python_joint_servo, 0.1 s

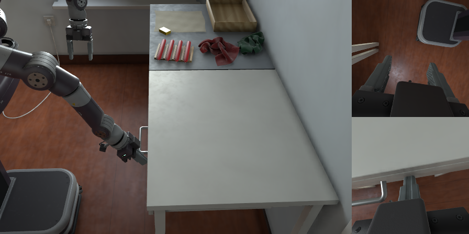R joints -4 54 47 53 15 -10 -11, 608 -160 67, 57 0 -82, 0 -100 0, 0. L joints 21 22 10 123 24 36 -133, 347 244 273, -5 -27 -96, -100 3 4, 69. Torso joints 675. Base. Camera 670 -954 1015, 5 74 -67, 100 -5 2
right.servo_j([-0.069, 0.944, 0.829, 0.933, 0.253, -0.171, -0.190])
right.gripper.move(0.000)
left.servo_j([0.374, 0.381, 0.181, 2.144, 0.419, 0.626, -2.329])
left.gripper.move(0.069)
torso.move(0.675)
base.move(0.000, 0.000, 0.000)

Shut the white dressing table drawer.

right.servo_j([-0.069, 0.951, 0.816, 0.922, 0.259, -0.175, -0.195])
left.servo_j([0.373, 0.383, 0.181, 2.143, 0.419, 0.626, -2.328])
